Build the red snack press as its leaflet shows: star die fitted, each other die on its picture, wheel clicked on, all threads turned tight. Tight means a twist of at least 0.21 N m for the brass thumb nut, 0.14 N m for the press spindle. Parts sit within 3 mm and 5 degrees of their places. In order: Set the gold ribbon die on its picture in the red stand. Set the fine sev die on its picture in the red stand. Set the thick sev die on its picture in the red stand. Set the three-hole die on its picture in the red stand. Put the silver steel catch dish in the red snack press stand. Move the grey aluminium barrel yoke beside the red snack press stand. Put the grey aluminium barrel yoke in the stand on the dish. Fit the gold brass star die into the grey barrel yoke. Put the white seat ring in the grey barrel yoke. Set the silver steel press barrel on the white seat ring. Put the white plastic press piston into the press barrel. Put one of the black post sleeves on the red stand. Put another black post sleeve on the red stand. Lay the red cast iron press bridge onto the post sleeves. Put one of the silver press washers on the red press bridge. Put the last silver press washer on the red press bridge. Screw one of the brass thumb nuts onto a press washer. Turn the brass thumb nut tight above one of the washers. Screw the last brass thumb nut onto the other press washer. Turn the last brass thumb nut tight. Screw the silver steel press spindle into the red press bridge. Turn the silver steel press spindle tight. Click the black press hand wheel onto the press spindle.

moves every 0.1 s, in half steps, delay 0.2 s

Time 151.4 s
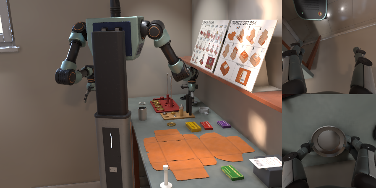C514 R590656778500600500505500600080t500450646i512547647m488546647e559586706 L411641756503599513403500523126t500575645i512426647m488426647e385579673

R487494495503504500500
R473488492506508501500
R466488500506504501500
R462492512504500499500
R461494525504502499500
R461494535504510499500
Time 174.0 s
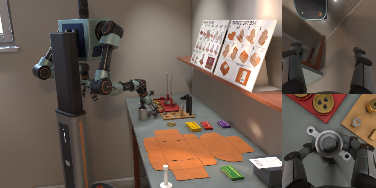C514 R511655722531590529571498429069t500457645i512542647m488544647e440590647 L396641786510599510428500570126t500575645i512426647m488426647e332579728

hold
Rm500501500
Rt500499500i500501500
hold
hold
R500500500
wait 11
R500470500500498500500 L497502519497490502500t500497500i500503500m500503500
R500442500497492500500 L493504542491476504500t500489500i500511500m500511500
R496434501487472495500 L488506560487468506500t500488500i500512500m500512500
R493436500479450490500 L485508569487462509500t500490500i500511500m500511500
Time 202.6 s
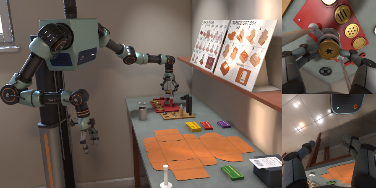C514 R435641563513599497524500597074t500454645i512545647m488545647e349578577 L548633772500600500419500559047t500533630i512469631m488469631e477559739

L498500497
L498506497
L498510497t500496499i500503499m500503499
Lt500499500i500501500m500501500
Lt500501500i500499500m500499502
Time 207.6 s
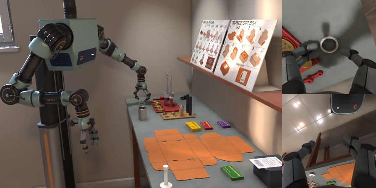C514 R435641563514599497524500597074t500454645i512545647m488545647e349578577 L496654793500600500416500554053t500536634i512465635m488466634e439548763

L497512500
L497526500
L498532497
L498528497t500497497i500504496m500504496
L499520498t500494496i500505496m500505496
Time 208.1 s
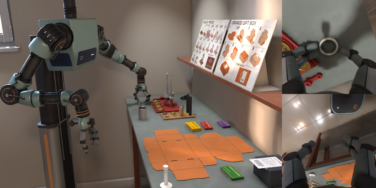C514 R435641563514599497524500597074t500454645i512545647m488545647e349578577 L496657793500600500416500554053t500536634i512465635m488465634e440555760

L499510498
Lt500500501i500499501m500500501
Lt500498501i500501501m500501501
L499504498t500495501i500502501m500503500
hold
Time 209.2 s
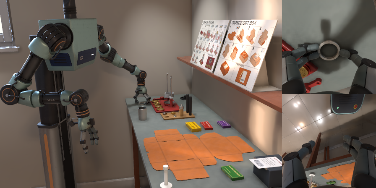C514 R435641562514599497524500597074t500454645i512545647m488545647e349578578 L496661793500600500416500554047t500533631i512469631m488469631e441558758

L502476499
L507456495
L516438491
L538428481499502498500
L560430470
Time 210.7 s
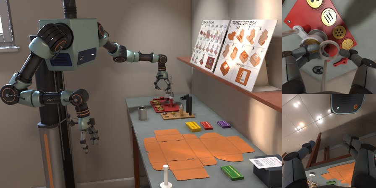C514 R435641563513599497524500597074t500454645i512545647m488545647e349578577 L540631775502600500419501559047t500533631i512469631m488469631e466559747

L527504486501504502500
L511500492
hold
L497496500502500499500
L497496500
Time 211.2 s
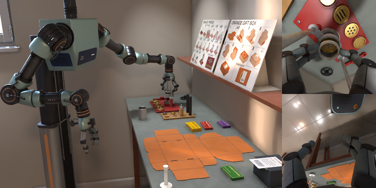C514 R435641563513599497524500597074t500454645i512545647m488545647e349578578 L548633772500600500421500562047t500533631i512469631m488469631e476559739

hold
hold
L499504498
L498510497i500503499m500503499
L496508498t500498500i500501500m500501500
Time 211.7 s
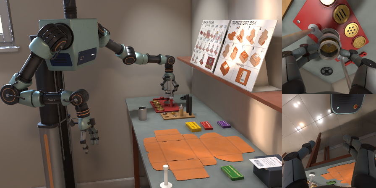C514 R435641563513599497524500597074t500454645i512545647m488545647e349578578 L548634772500600500421500562047t500533631i512469631m488469631e477559739

Lt500501501i500500501m500499500
Lt500502502i500498503m500498501
Lt500503505i500497505m500497504
Lt500502504i500497505m500497504
Li500497504
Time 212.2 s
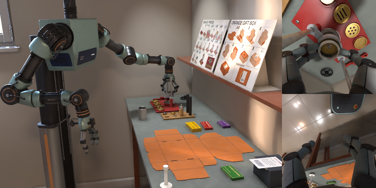C514 R435641563513599497524500597074t500454645i512545647m488545647e349578578 L547635772500600500421500562051t500535633i512468634m488466633e477559738

Li500496503
Lt500502500
Li500495503
Lt500502499i500494503
Lt500500498
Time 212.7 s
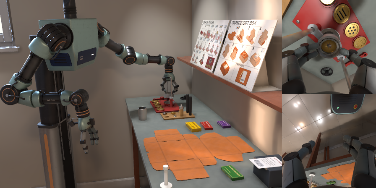C514 R435641562514599497524500597074t500454645i512545647m488545647e349578578 L547634772501600500421500561053t500536635i512467636m488464635e477559739

L498504497t500500499i500494503
L498502497t500501502i500493503
L498500497
L498494497
L498486497i500498500m500499502
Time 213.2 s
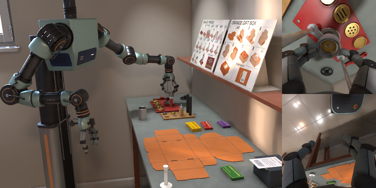C514 R435641563513599497524500597074t500454645i512545647m488545647e349578578 L547634772501600500421500561057t500537635i512463639m488464635e477559739

L497478500i500502498
L497476500
L496484498i500502498
L496492498
hold
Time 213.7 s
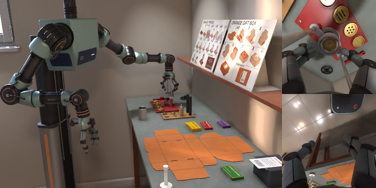C514 R435641563513599497524500597074t500454645i512545647m488545647e349578578 L548630772500600501421500561057t500537636i512463638m488463637e475559740

hold
L503470491498500501500t500501502i500498503m500498503
L509446482496500505500t500503503
L510442469496502505500
L504452453496504505500t500501501
L492464442498510504500
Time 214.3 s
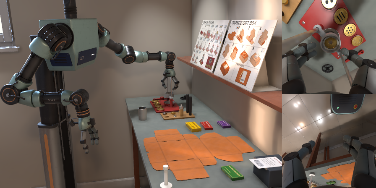C514 R435641563513599497524500597074t500454645i512545647m488545647e349578577 L549623769498600499421499562061t500540638i512461640m488461640e476557741

L478472433498516501500
L458484429499520498500
L442492421498524497500
L431502419498528497500
L424510419498530497500
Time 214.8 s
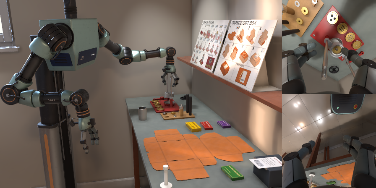C514 R435641563513599497524500597074t500454645i512545647m488545647e349578578 L544616752497600499430499572061t500540639i512461640m488461640e464560747

L421514421498530497500
L423516424498530497500
L423518424496530498500
L423518424497528500500
L420520424500528500500
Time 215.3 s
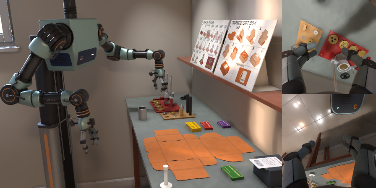C514 R435641563513599497524500597074t500454645i512545647m488545647e349578578 L523620731500600499453501588061t500540639i512461640m488461640e448553759

L423524424502530499500
L425530428500530500500
L429534433500528500500
L447536449501520502500
L466536465501512502500
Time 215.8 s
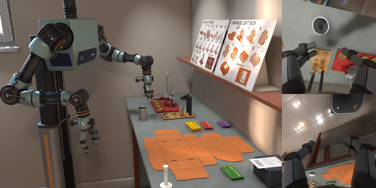C514 R435641562513599497524500597074t500454645i512545647m488545647e349578578 L503627711500600499479501598061t500540639i512461640m488461640e436563755

L483524483
L494512495500502500500
L499504498500502500500
hold
hold
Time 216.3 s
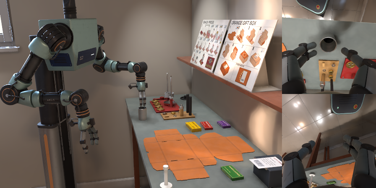C514 R435641562514599497524500597074t500454645i512545647m488545647e349578578 L496634705500600500488500599061t500540639i512461640m488461640e429573747

hold
hold
hold
L500500500
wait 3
L499506498500490500500
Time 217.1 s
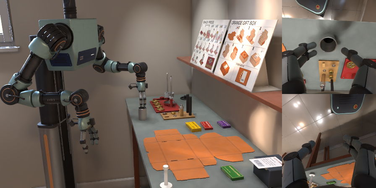C514 R435641562513599497524500597074t500454645i512545647m488545647e349578578 L496634705500600500488500599061t500540639i512461640m488461640e429573747

L500516497500480500500
L500524497500478500500
L499530498500480500500
L499542498500486500500
L499550498
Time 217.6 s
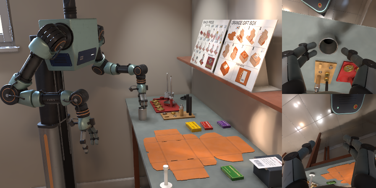C514 R435641562513599497524500597074t500454645i512545647m488545647e349578578 L496639705500600500473500596061t500540639i512461640m488461640e427577743

L499552498
L499552498
L499550498
L499544498
L499526498
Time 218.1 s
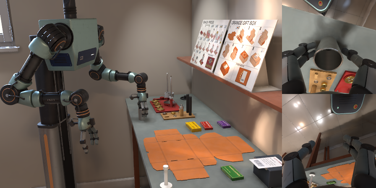C514 R435641562514599497524500597074t500454645i512545647m488545647e349578578 L496654704500600500471500596061t500540639i512461640m488461640e423584733

hold
hold
L498498501t500498498i500504494m500504494
Lt500491492i500511491m500511491
Lt500492496i500501501m500501501
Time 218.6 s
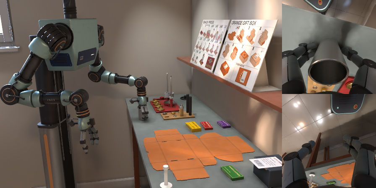C514 R435641562514599497524500597074t500454645i512545647m488545647e349578578 L496657704500600500471500596059t500539638i512463639m488462639e423585731

Lt500494498i500502502m500502502
Lt500491499i500506502m500506502
Lt500489497i500510498m500512497
hold
Li500509497m500511496
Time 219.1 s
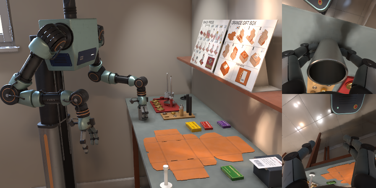C514 R435641562514599497524500597074t500454645i512545647m488545647e349578578 L496657705500600500471500596048t500532635i512468637m488467637e423585731

Lt500490496m500511496
Li500508497
Lt500489496m500510496
hold
hold
L502468503
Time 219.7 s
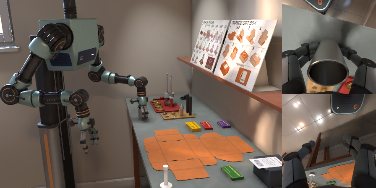C514 R435641562513599497524500597074t500454645i512545647m488545647e349578578 L496658705500600500471500596047t500533634i512469636m488468636e423585731

L506438513500496500500t500489496i500507497m500510496
L519430541499488498500
L530438567496480498500
L538448586496476498500t500489496m500511495
L541458591496474501500
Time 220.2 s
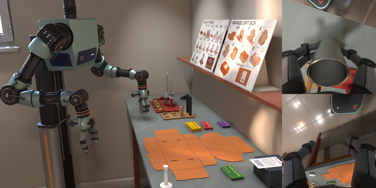C514 R435641562514599497524500597074t500454645i512545647m488545647e349578577 L500644713501600499463502593047t500533634i512469636m488468635e429572748

L542464592494472499500
L544466591496472498500
L545466593496474498500
L544466591494474499500
L545466593496472498500
